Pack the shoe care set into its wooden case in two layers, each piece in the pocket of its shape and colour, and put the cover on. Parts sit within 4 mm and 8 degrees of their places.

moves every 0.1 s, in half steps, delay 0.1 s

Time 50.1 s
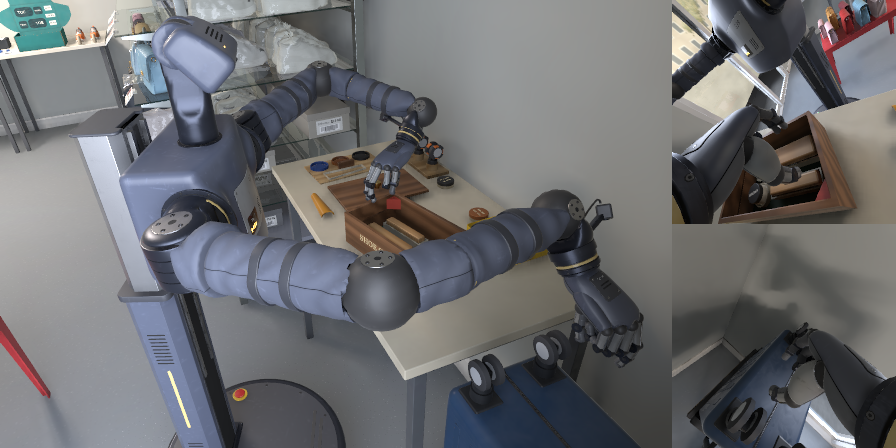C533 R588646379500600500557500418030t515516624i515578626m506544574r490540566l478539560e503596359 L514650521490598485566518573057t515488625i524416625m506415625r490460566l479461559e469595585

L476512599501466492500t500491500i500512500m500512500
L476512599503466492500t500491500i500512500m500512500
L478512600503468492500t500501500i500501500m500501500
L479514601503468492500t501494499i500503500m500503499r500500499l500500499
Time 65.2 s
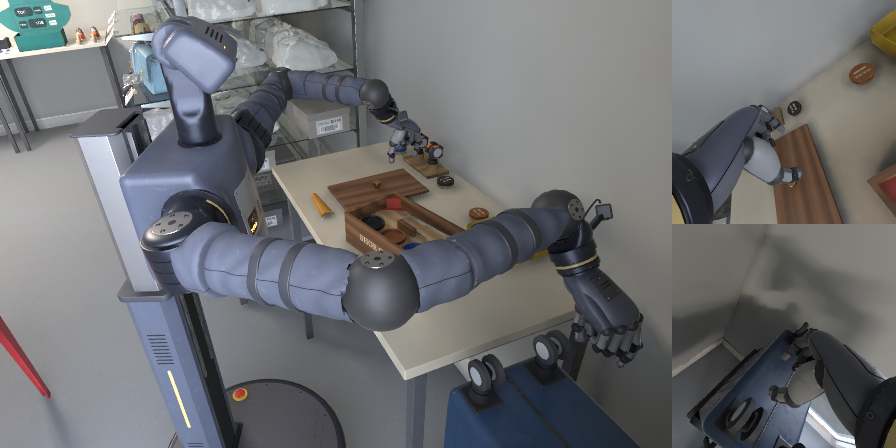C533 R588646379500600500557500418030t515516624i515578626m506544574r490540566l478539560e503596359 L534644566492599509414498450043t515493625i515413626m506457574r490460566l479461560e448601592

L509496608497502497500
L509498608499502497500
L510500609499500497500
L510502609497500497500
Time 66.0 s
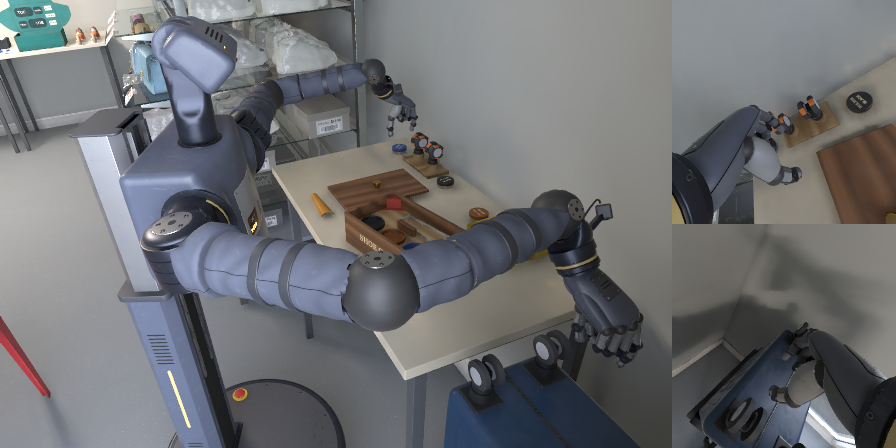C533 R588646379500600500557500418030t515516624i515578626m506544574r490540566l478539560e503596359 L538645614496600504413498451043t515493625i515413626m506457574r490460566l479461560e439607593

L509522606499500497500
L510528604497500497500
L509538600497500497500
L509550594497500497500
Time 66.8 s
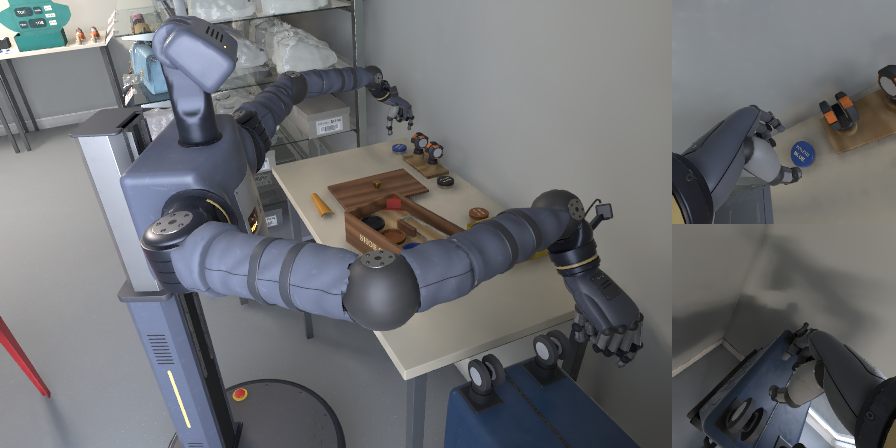C533 R588646379500600500557500418030t515516624i515578626m506544574r490540566l478539560e503596359 L541662650499600500413499451043t515493625i515413626m506457574r490460566l479461560e458602590

L501508503
hold
hold
hold
hold
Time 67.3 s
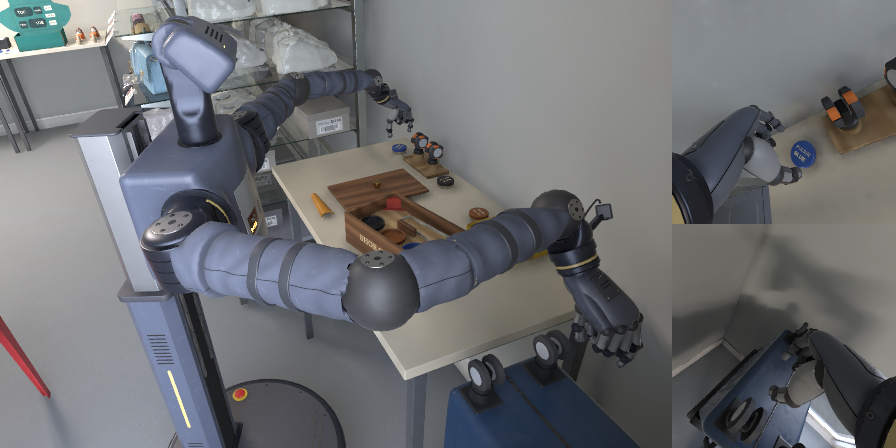C533 R588646379500600500557500418030t515516624i515578626m506544574r490540566l478539560e503596359 L541663650500600500413500451043t515493625i515413626m506457574r490460566l479461560e459602590

L498530499
L496560499
L498562499
L500546500
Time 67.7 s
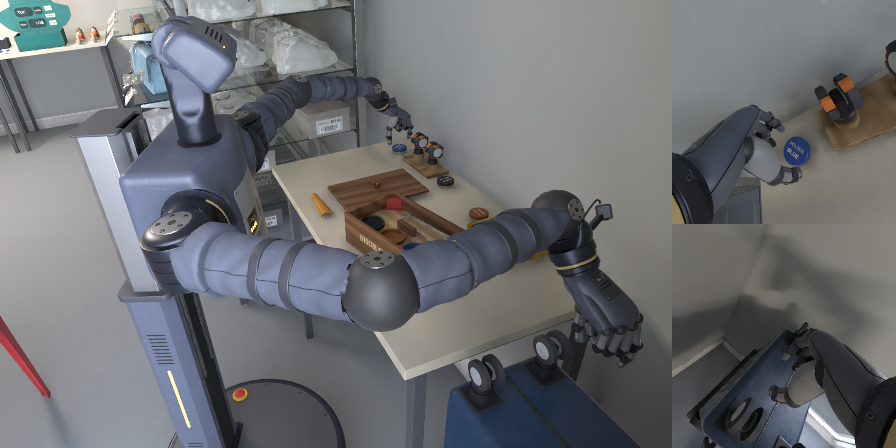C533 R588646379500600500557500418030t515516624i515578626m506544574r490540566l478539560e503596359 L541673650500600500413500451043t515493625i515413626m506457574r490460566l479461560e460605589

L500528500
L501514498
hold
hold
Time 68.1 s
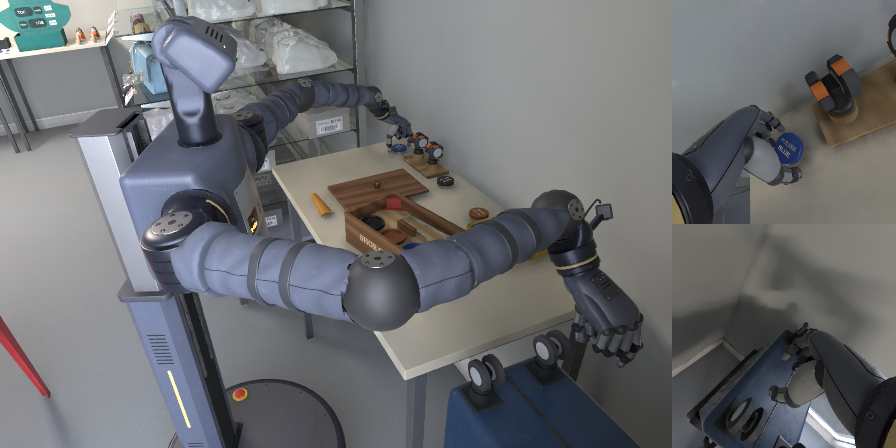C533 R588646379500600500557500418030t515516624i515578626m506544574r490540566l478539560e503596359 L541677650500600500413500451043t515493625i515413626m506457574r490460566l479461560e462607589

hold
Lt500496500i500504500
L498500499
Lt500496500i500504500
Lt500497500i500504500
Lt500497500i500505500
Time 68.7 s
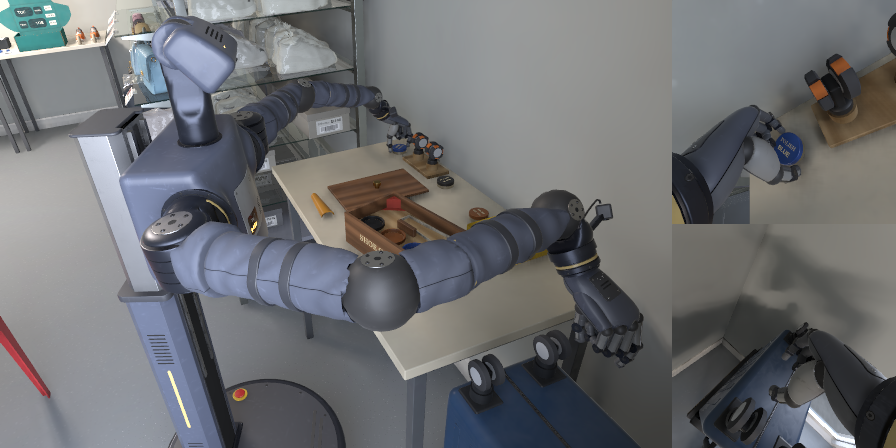C533 R588646379500600500557500418030t515516624i515578626m506544574r490540566l478539560e503596359 L541677650500600500413500451037t515489625i515417626m506457574r490460566l479461560e462607589

Lt500497500
Lt500497500i500505500
Lt500497500i500505500
Li500503500
Lt501491499i501509499m500500498r500500498l500500498
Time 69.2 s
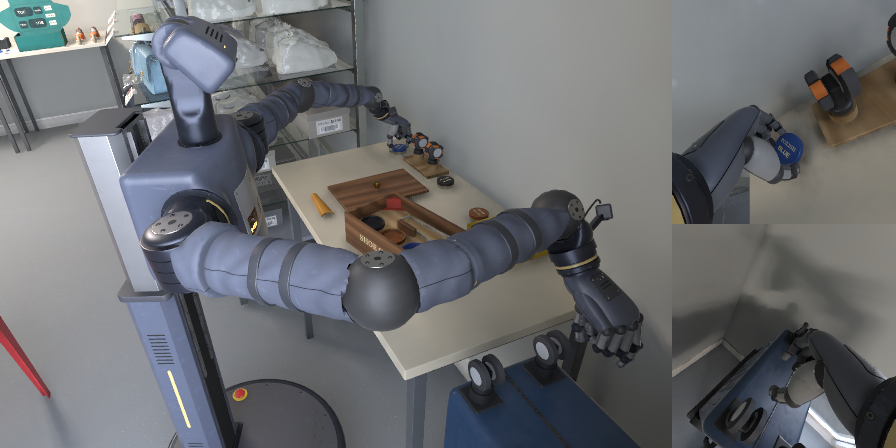C533 R588646379500600500557500418030t515516624i515578626m506544574r490540566l478539560e503596359 L541677650500600500413500451032t515487625i515422626m506457574r490460566l479461559e462607589

Lt501484497i501515497m500500497r500500497
Lt501482497i502517497m500500497l501500497
L500490500t501481497i502519496m500500497r500500497
L500472500m500500497r500500497l501499497
L500446500m500500497
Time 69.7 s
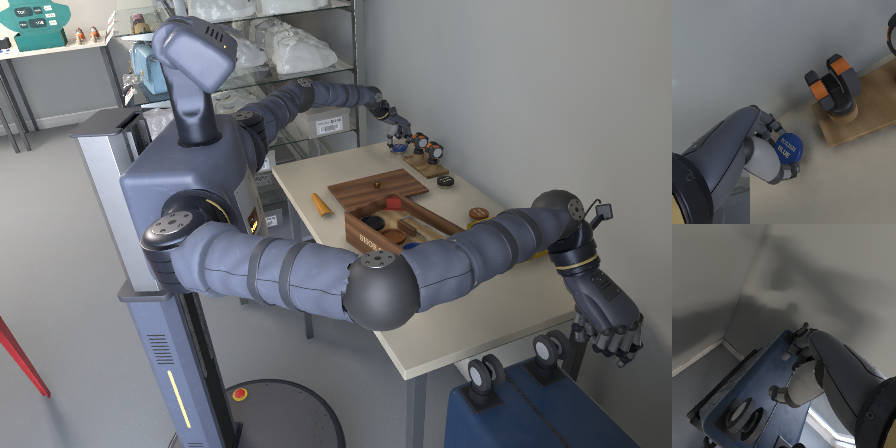C533 R588646379500600500557500418030t515516624i515578626m506544574r490540566l478539560e503596359 L541676650500600500413500452030t515485624i515424625m506457570r490460563l479461556e461606589

L498424499m500500497r500500497l500500498
L498410487501504498500m500500497l500500498
L498406468501512498500m500500497r500499497l500500498
L495416444500516500500
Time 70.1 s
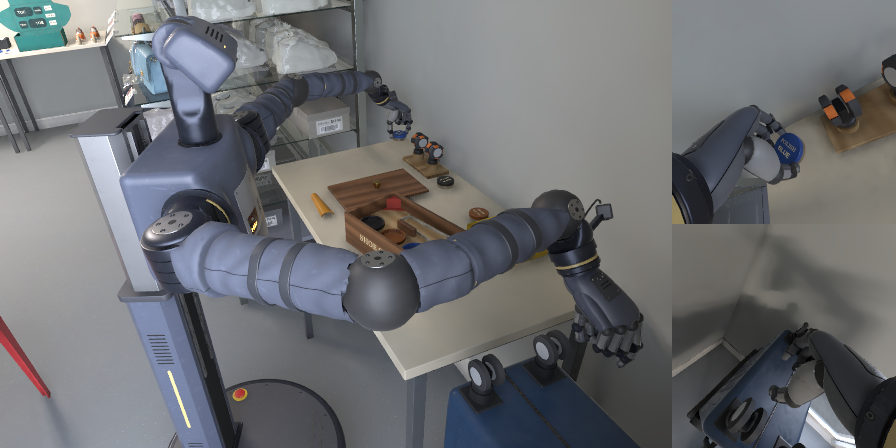C533 R588646379500600500557500418030t515516624i515578626m506544574r490540566l478539560e503596359 L541659648501600500411501454030t515486624i515424625m506456566r490460560l479460554e453602591

L493432424500516500500m500499497r500499498l500499498
L492448409500516500500
L493462399500516500500
L493472394498516499500m500499499r500499499l500499499
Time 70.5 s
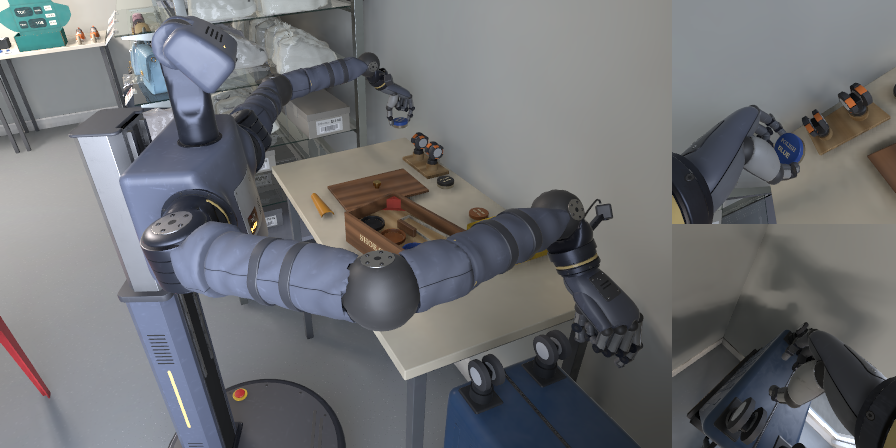C533 R588646379500600500557500418030t515516624i515578626m506544574r490540566l478539560e503596359 L540645631501600501406501465031t515486624i515424625m506456563r490459557l478459552e441605593

L493480393498516499500
L493486393498516499500
L493490393497516501500r499499499
L492494390497516501500e490512499
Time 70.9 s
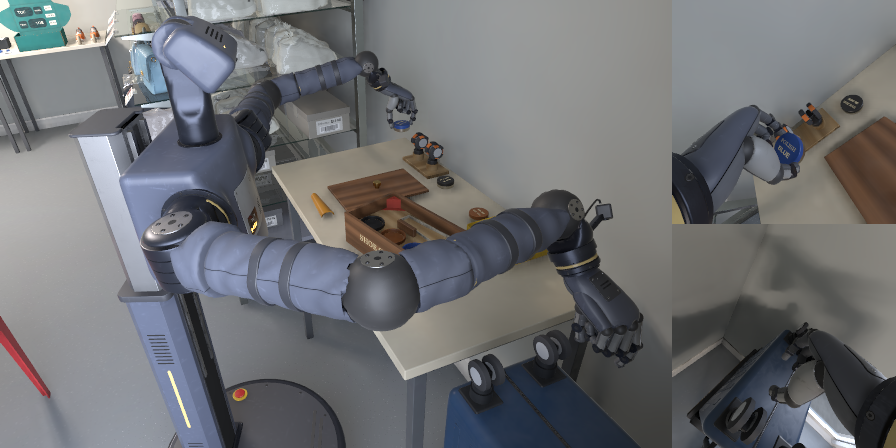C533 R588646379500600500557500418030t515516624i515578626m506544574r490540566l478539560e503596359 L538640607502600501403502476031t515486624i515424625m506455562r490458556l478458551e435608593

L492496390500516500500e494510498
L493498393500516500500e498506499
L493498393498518499500
L491502392498518499500
